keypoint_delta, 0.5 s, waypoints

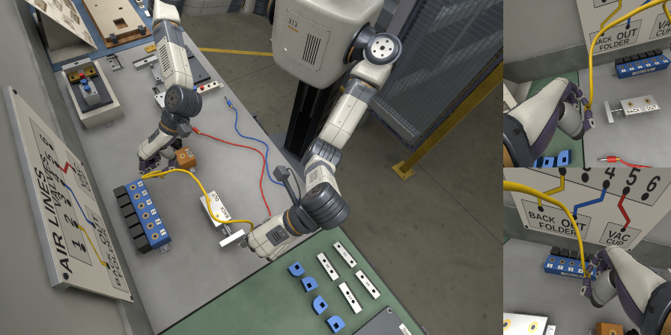R -227 696 379, 9 92 -38, -94 -5 -33, 2, tips 16 35 107, 18 58 109, 6 45 62, -10 43 56, -22 42 51. L 27 676 211, -25 92 30, 73 -2 68, 3, tips 18 -34 107, 18 -57 109, 6 -45 62, -10 -42 56, -22 -42 51. Base. Camera 842, 3 86 51, 100 -4 0

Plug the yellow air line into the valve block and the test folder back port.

R462540434515462438523464443t503522482i505478484m500499501r500499500l501500500 L453551481457465539463464546t503477485i505523483m500500500r500500500l501500500 B500500500
